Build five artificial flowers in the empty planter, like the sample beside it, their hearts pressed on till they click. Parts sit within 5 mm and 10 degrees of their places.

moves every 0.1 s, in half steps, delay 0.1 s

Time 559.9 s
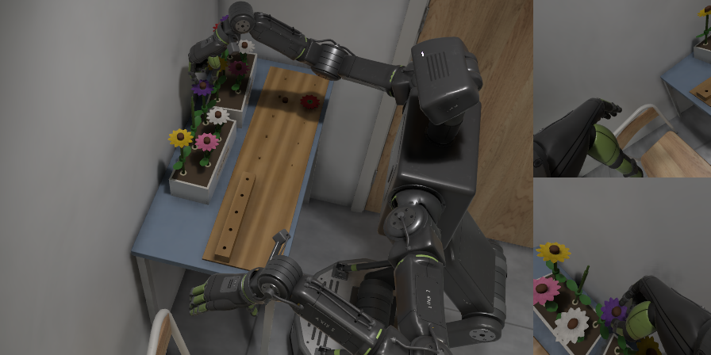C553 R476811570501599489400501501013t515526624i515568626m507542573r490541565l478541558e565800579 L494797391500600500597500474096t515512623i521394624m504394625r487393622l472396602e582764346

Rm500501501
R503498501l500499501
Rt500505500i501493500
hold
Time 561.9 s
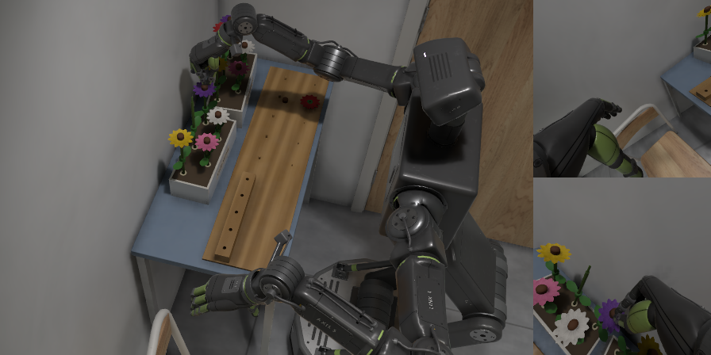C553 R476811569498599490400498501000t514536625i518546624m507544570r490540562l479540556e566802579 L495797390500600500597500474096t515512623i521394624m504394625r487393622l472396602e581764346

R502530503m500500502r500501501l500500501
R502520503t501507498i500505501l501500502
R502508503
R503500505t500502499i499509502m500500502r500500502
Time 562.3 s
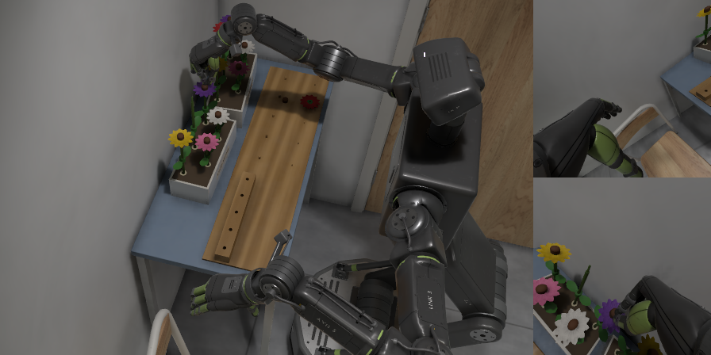C553 R476811570498599490400498501000t514535625i518546624m507544570r490541562l478540556e566802579 L495797390500600500597500474096t515512623i521394624m504394625r487393622l472396602e581764346

R503490505t500493500i498518503m500500503r500500502l500500502
R504486507t500487500i498524503m499500503r500499503
R506486506t500488500i498521501r500500502l500500502
Ri499511498m500500501r500500502
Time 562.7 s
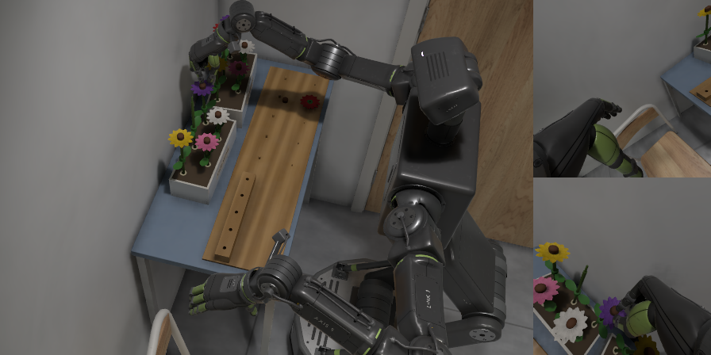C553 R476810571500599490400500501006t514531625i516560628m506544573r490541564l479540558e565800579 L494797391500600500597500474096t515512623i521394624m504394625r487393622l472396602e581764346

R504494502r500500501l500499501
Rt501500500
Ri499500500
Rt500501500
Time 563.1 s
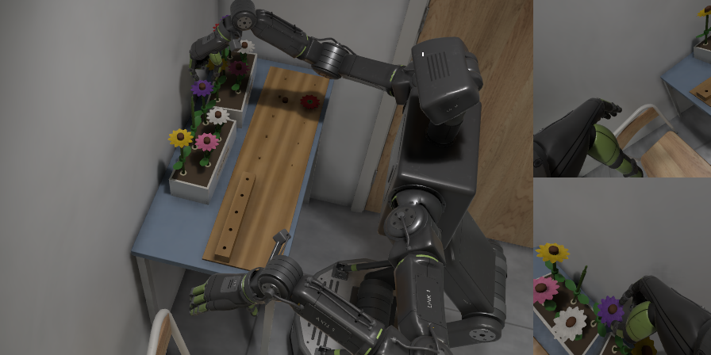C553 R477809571500599490400500501018t515524624i516570626m506544574r490540566l478539560e565800580 L494797391500600500597500474096t515512623i521394624m504394625r487393622l472396602e582764346

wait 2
R496504498
R490512492498500501500
R490516492
R495518496t500505500i500495500
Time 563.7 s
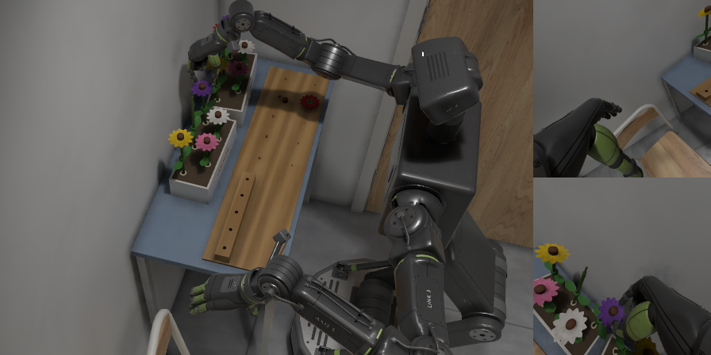C553 R475810570500599490400500501018t515524624i515570626m507544574r490540566l478539560e564800579 L494797391500600500597500474096t515512623i521394624m504394625r487393622l472396602e582764346

R499514498
R503508501t500505500i500494500
R503502501t500504500i500494500
Rt500504500i500494500
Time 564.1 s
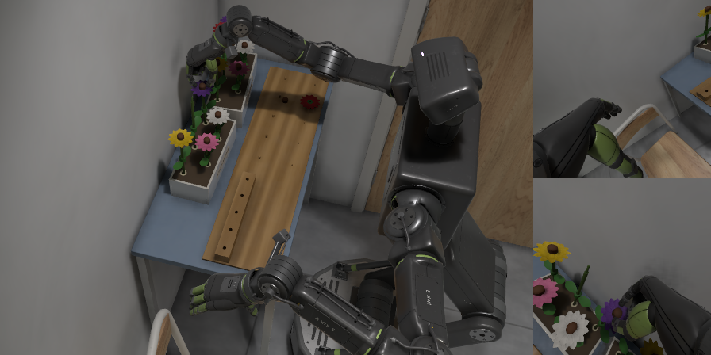C553 R474813569500599489400500501011t515529624i515566626m507544574r490540566l478539560e564802578 L494797391500600500597500474096t515512623i521394624m504394625r487393622l472396602e582764346

R503498501t500504500i501494500
Rt500501499i500497499
R507494503t501503499i501496498m500500499r500500498l501500499
R509492504m500500498r500500497l501501498
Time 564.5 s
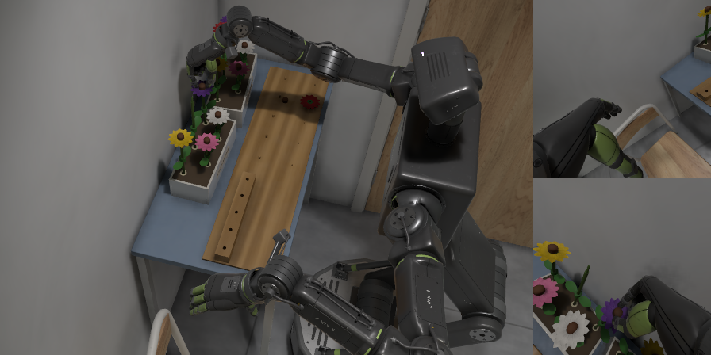C553 R474814569500599489400500501007t515531625i515562626m507544574r490540566l478539560e564802578 L494797391500600500597500474096t515512623i521394624m504394625r487393622l472396602e582764346

R512490504m500500497
R509490504t500503499l500501498
hold
hold
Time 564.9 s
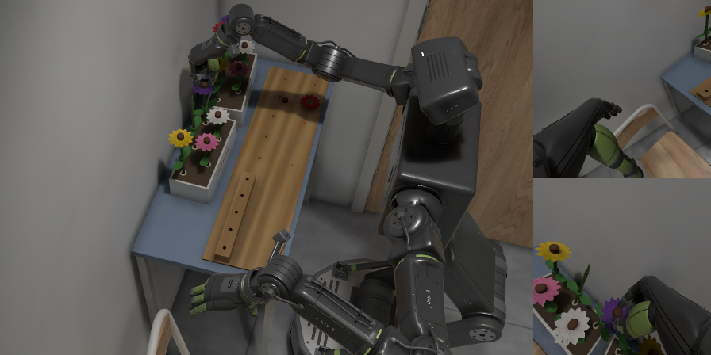C553 R476812570500599489400500501007t515530624i516561625m507544571r490540564l479540557e565802579 L494797391500600500597500474096t515512623i521394624m504394625r487393622l472396602e582764346

hold
hold
R504498502
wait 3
R503500501500494500500
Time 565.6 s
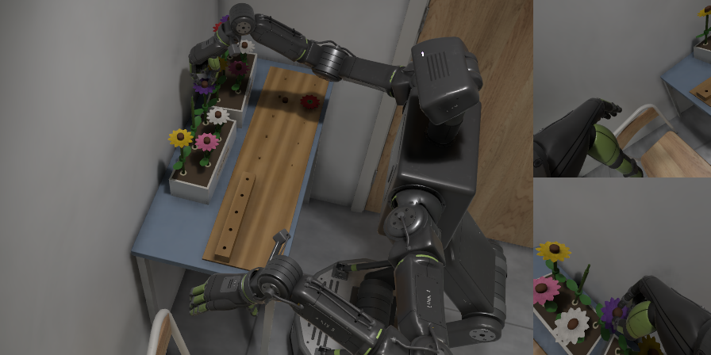C553 R476812570500599489400500501007t515530624i516561625m507544571r490540563l479540557e565802579 L494797391500600500597500474096t515512623i521394624m504394625r487393622l472396602e582764346

R501502502500486500500
R501504502498478501500
R503504501498470501500
R503502501500466500500
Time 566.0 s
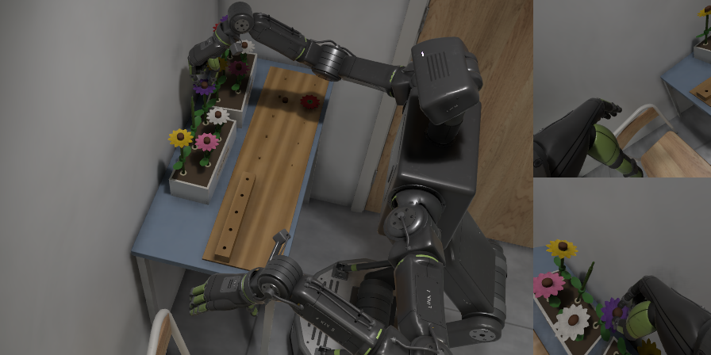C553 R476813570501599489401500489007t515530624i516561625m507544571r490540563l479540557e565801579 L494797391500600500597500474096t515512623i521394624m504394625r487393622l472396602e582764346

R503500501500464500500
R503498501500464500500
R502498499500466500500
R502498499498472501500
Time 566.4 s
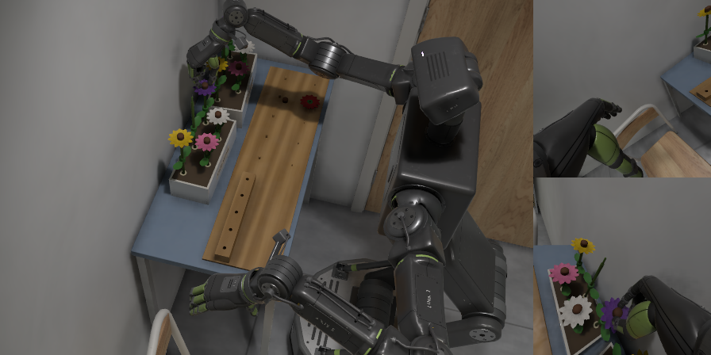C553 R476813570504599490407500463007t515530624i516561625m507544571r490540563l479540557e563798578 L494797391500600500597500474096t515512623i521394624m504394625r487393622l472396602e582764346

R503498501498480501500
R504498502500488500500
R503496501500494500500
R503498501
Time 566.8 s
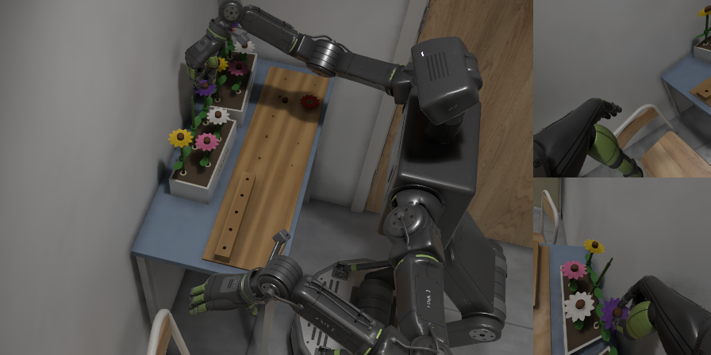C553 R476813570505599490413499451007t515530624i516561625m507544571r490540563l479540557e561795576 L494797391500600500597500474096t515512623i521394624m504394625r487393622l472396602e582764346

R503498501500498500500
hold
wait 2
Ri500498500m500500499r500500499
Rt500501500i500499500m500500499
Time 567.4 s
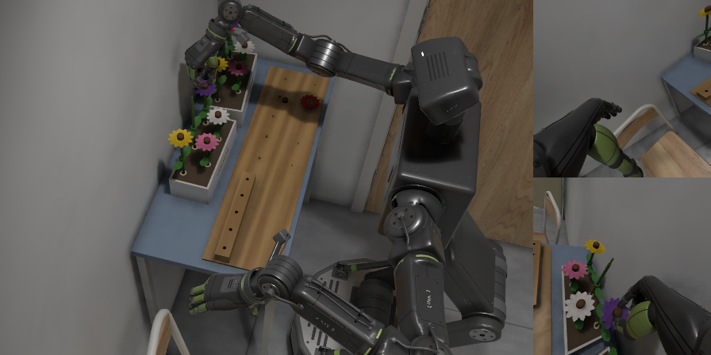C553 R476813569505599490413499450007t515530624i516561625m507544571r490540563l479540557e560794576 L494797391500600500597500474096t515512623i521394624m504394625r487393622l472396602e582764346

Rt500499500i500501500m500500501r500500501
Rt500496500i500503500m500500501r500500501
Rt500495500i500505500
Ri500505500
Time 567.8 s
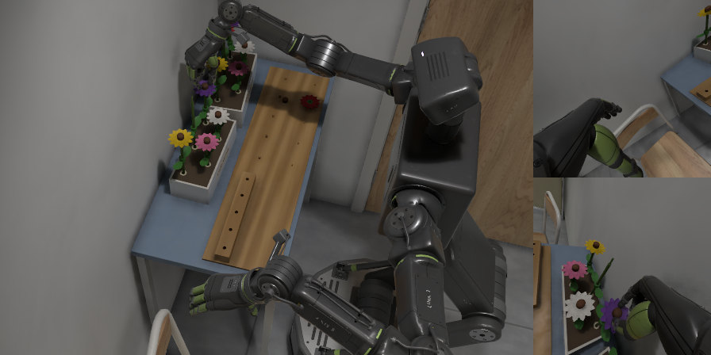C553 R476813569505599490413499450010t515528624i516563626m507544571r490540564l479540557e560794576 L494797391500600500597500474096t515512623i521394624m504394625r487393622l472396602e582764346

Rt500498500i499504500m500500501r500500501l500500501
Rm500500502r500500502l500500502
R502496503t500496500i499506500
R502480503t500484500i500517500
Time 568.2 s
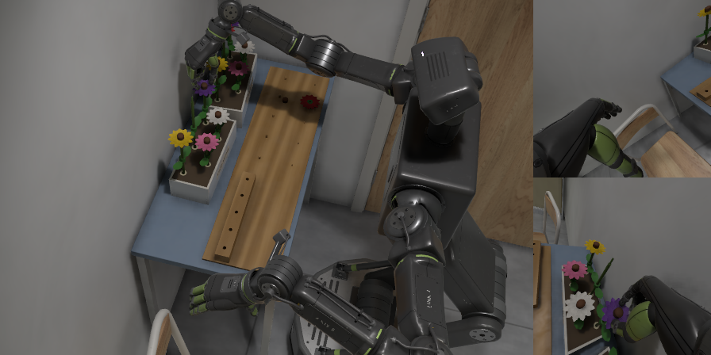C553 R476813570505599490413500450017t515525624i515569626m507544573r490540565l479540558e560794576 L494797391500600500597500474096t515512623i521394624m504394625r487393622l472396602e582764346

R504462507t500478500i500522500m499500501l500499501
R522456517500502500500
R548466527500504500500m500500501
R573490536501508502500t500497500
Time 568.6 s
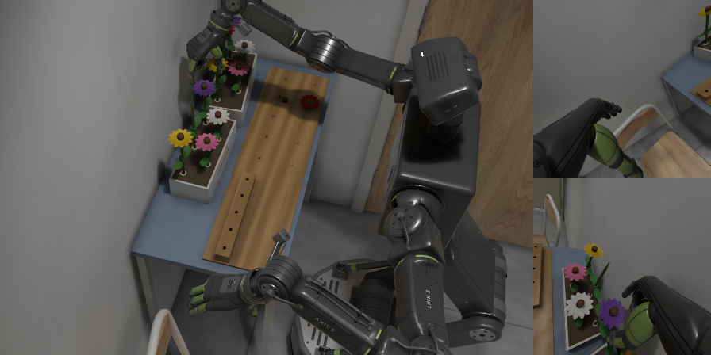C553 R478807572505599490413500451047t515505624i515589626m506544574r490540566l478539559e560792577 L494797390500600500597500474096t515512623i521394624m504394625r487393622l472396602e582764346

R589514543503512501500
R595530544503516501500
R592536541502516499500
R591542539502514499500
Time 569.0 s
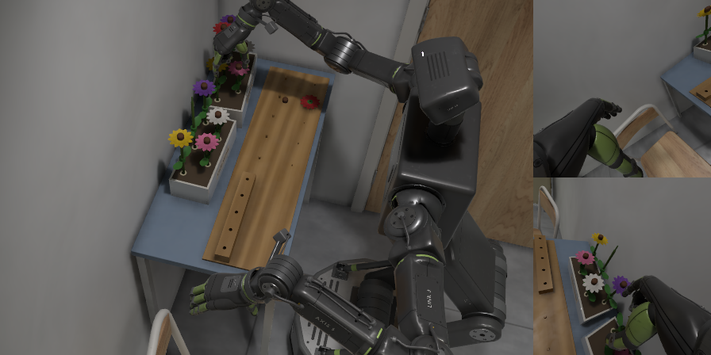C553 R497810580503600492409500460049t515503624i515590626m506544574r490540566l478539559e575802588 L494797391500600500597500474096t515512623i521394624m504394625r487393622l472396602e582764346

R590546537502514499500
R589548538503516501500
R586550538503516501500
R585554536503514501500
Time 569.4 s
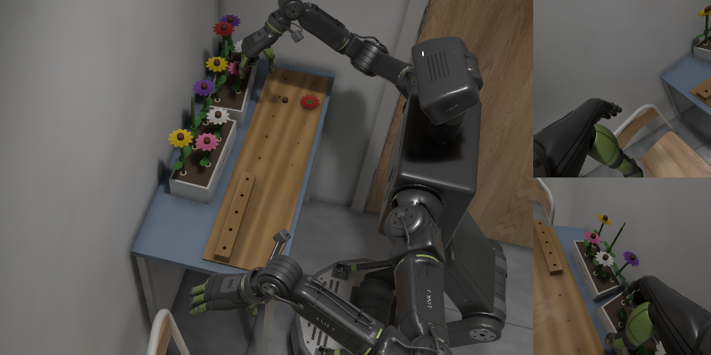C553 R515820588502600494405500470049t515503624i515590626m506544574r490540566l478539559e596811596 L494797391500600500597500474096t515512623i521394624m504394625r487393622l472396602e581764346

R585556536502514499500
R584558534502516499500
R583562533503516501500
R580566532503516501500
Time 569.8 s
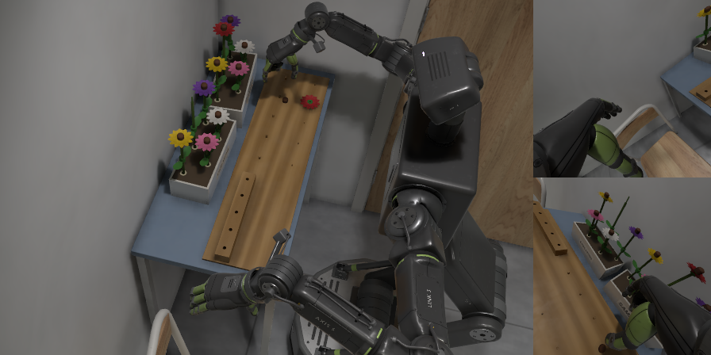C553 R535834597500600496402500482049t515503624i515590626m506544574r490540566l478539559e627815598 L495797391500600500597500474096t515512623i521394624m504394625r487393622l472396602e581764346

R578568533502514499500
R574570531502514499500e577536461
R569570527502514499500
R557564523503512498500
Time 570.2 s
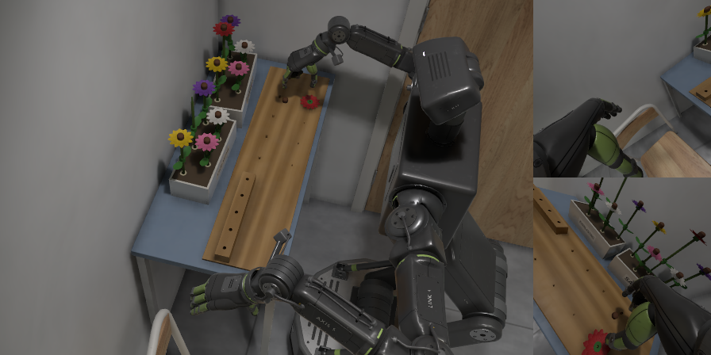C553 R549847603499600497400499492049t515503624i515590626m506544574r490540566l478539559e641819593 L495797391500600500597500474096t515512623i521394624m504394625r487393622l472396602e581764346

R545552519503510498500
R535542513502508499500
R525532510502506499500
R516522506502504499500
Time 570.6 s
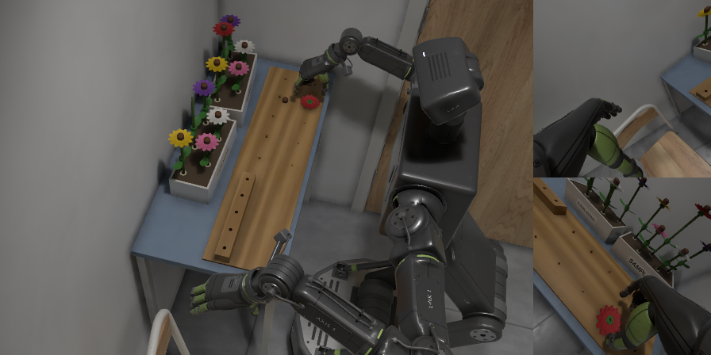C553 R558858606500600499400500499049t515503624i515590626m506544574r490540566l478539559e650825585 L495797391500600500597500474096t515512623i521394624m504394625r487393622l472396602e581764346

R510516505500504500500
R507510503
R504506502
hold
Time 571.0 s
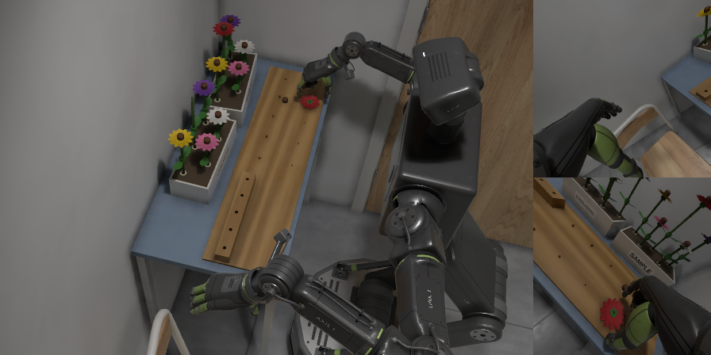C553 R560861607500600499400500501049t515503624i515590626m506544574r490540566l478539559e653826583 L495797391500600500597500474096t515512623i521394624m504394625r487393622l472396602e581764346

hold
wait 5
R497500499
hold
hold
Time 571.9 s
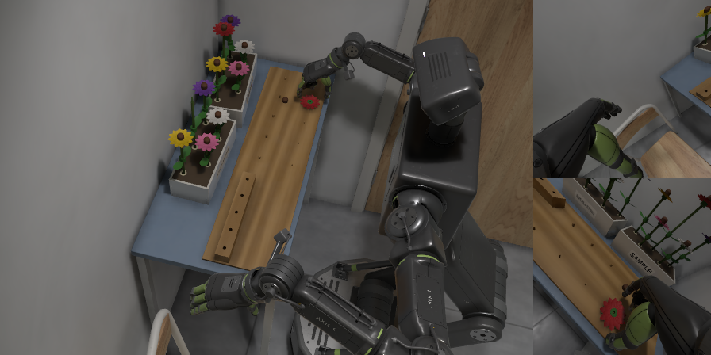C553 R560861607500600499400500501049t515503624i515590626m506544574r490540566l478539559e653826583 L495797391500600500597500474096t515512623i521394624m504394625r487393622l472396602e581764346

R498498501
hold
hold
R500500500
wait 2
R496512500502500499500
R490526504
R492530503
